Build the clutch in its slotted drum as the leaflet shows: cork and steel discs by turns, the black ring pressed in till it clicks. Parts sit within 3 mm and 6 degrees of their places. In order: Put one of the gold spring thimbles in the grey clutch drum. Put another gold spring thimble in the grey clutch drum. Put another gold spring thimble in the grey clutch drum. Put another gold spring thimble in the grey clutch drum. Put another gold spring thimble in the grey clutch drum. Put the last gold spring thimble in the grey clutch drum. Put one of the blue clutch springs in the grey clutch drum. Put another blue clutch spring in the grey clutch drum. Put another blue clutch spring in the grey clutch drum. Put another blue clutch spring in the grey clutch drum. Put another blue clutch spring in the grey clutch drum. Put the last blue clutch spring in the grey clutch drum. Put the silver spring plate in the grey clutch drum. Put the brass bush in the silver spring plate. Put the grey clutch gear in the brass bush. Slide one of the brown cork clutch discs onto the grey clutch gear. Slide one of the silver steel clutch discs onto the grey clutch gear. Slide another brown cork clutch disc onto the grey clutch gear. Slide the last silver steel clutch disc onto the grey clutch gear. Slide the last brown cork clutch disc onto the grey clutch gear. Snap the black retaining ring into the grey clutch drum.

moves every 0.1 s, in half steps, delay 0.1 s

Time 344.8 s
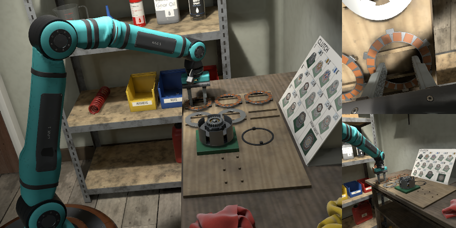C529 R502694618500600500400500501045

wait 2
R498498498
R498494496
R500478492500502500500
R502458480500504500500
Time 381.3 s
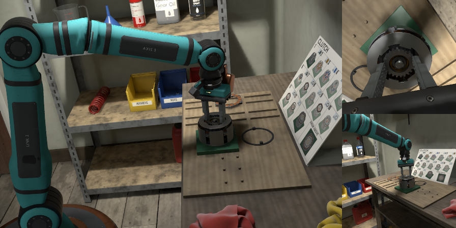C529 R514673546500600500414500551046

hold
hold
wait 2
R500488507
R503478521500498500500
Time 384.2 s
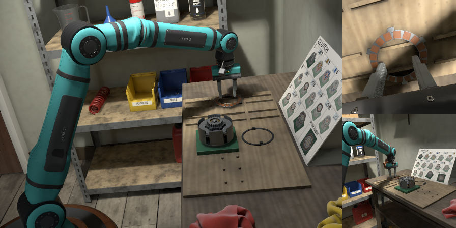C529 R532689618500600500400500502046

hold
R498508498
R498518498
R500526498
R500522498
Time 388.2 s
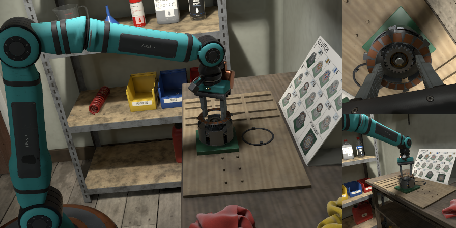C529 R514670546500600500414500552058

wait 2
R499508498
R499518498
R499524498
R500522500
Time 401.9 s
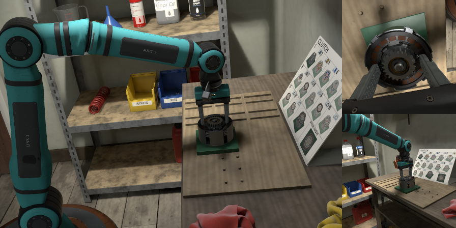C529 R514676546500600500400500503070

R500528500
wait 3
R498518500
R498508500
R498500500
R498494500
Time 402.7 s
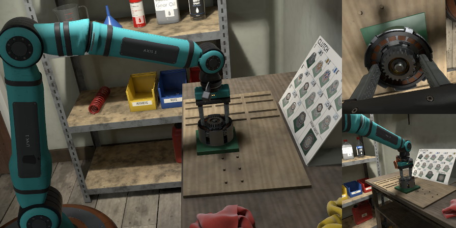C529 R514676546500600500400500503070

R498492500
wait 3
R498494500
R498496500500500500490
hold
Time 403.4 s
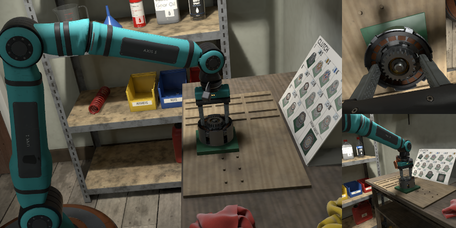C529 R514676546500600500400500503070

hold
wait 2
R500488498
R500472498
R500444500
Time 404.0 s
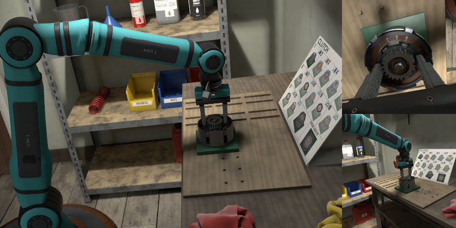C529 R514675546500600500400500503060

R498420500
R498398500
R498390500500500500540
R498400500500500500540
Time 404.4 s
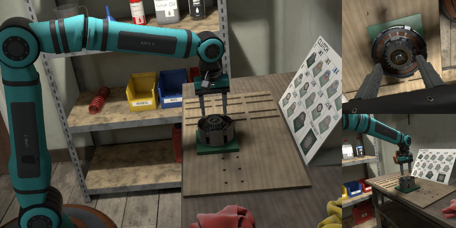C529 R515662546500600500400500503060

R498420500500500500540
R498448500
R498468500
hold
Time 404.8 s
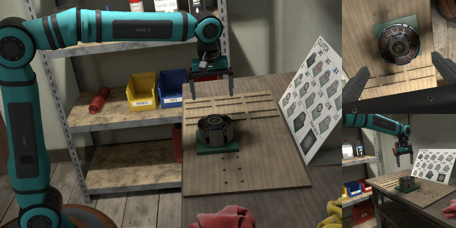C529 R514650546500600500400500503110

R498492498
hold
hold
R498498500
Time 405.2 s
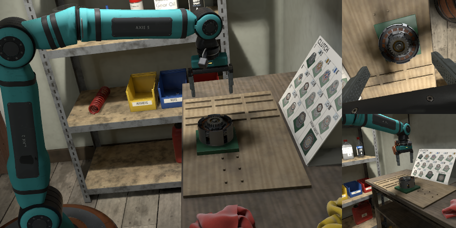C529 R514648546500600500400500503110

hold
hold
hold
hold
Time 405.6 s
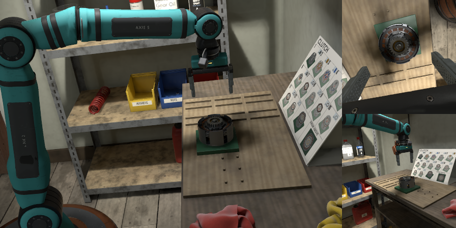C529 R514648546500600500400500503110

hold
hold
hold
hold
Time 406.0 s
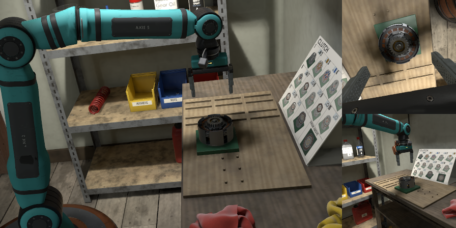C529 R514648546500600500400500503110

done
